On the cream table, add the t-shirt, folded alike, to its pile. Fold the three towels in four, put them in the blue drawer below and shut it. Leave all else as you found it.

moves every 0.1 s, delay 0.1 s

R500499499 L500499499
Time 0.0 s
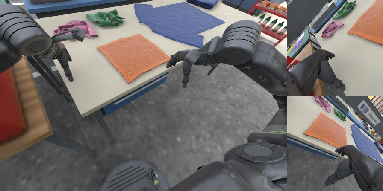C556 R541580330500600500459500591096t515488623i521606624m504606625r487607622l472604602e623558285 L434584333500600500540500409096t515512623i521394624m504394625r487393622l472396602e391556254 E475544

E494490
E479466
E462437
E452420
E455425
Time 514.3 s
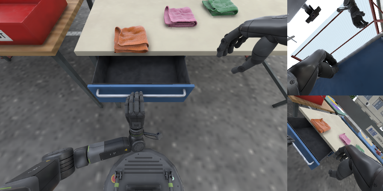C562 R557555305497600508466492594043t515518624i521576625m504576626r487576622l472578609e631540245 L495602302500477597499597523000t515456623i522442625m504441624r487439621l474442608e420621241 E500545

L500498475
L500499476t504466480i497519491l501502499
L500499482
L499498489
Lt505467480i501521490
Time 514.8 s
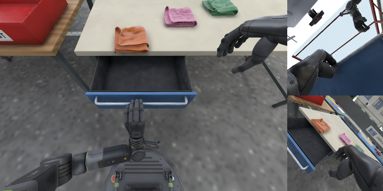C562 R557555305497600508466491594043t515518624i521576625m504576626r487576622l472578609e631541245 L495602294500477597499597523000t514456623i518442624m504442624r487439621l473441608e419622237 E500545

hold
hold
Lt505467481i498519492
L500499495
L500499492
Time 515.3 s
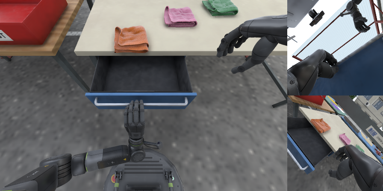C562 R557555305497600508466492594043t515518624i521576625m504576626r487576622l472578609e631540245 L495602294500476597499597524000t515456623i520442625m504442624r487439621l473441608e419622236 E500545

L499498488i500520491
L499498485
L499498484
L501499485i492514493
L501500489
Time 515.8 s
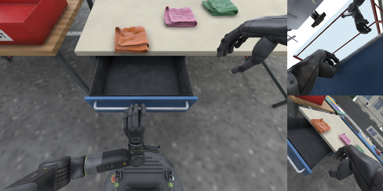C562 R557555305497600508466492594043t515518624i521576625m504576626r487576622l472578609e632541245 L495602289500476597500597524000t517456623i528444624m504443624r488440621l475441608e418623234 E500545

Lt503467480i492515493r500504499
Lt504468481i496518492
hold
Lt506468481i499520491m500507497r501506498
L499499496
L499499494
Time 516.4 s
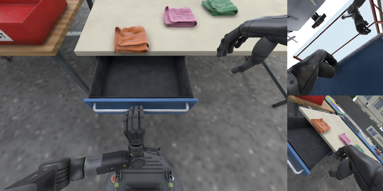C562 R557555305497600508466492594043t515518624i521576625m504576626r487576622l472578609e631540245 L495602288500476597499597524000t515455622i523443624m504443624r487440621l473441608e418623233 E500545

L500499491
L500499488t504467481i495518492
L500499486
L500499487
L500499489
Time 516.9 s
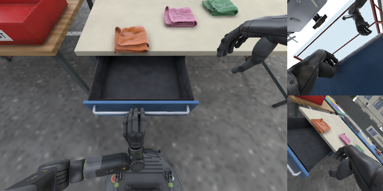C562 R557555305497600508466492594043t515518624i521576625m504576626r487576622l472578609e632541245 L495602285500476597499597524000t516455623i526444624m504443624r487440621l474441608e418623232 E500545

L501499492
Li494519491
hold
hold
hold
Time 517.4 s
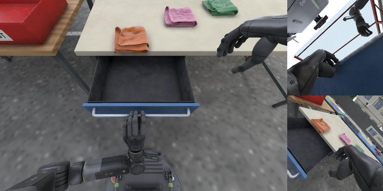C562 R558555305497600508466492594043t515518624i521576625m504576626r487576622l472578609e632541245 L495602283499476597500597524000t517456623i529445624m504444624r488440621l475441607e418623231 E500545

L501500494i491519491r501506498
L501500491
L501500487i492520490
L500499486
L500499487
L500499489
